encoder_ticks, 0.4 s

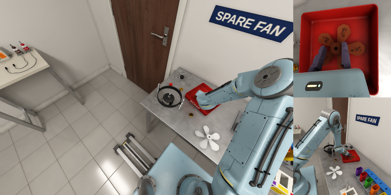R joints -17 43 13 121 -146 49 -37, 587 185 46, 75 -6 -66, -8 -100 0, 42. Torso joints 485. Camera -7 232 661, 42 38 -83, 67 -74 0
1856,2537,2200,3429,392,2604,1628,42,485

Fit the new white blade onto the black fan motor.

1796,2453,2188,3497,630,2661,1594,42,485
